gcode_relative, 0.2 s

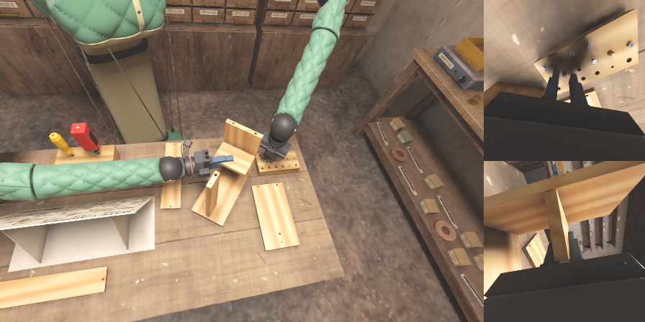R 634 109 158, 36 93 0, 0 0 100, 16. L 668 292 63, 0 0 -100, 91 42 0, 20. Base. Camera 950 -182 868, -35 39 -85, 58 80 13

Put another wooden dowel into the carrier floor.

T1 G91 G1 X0.0 Y0.0 Z0.0 A0.0 B0.0 C0.0 S0.0
T2 G91 G1 X-0.5 Y-0.2 Z-6.1
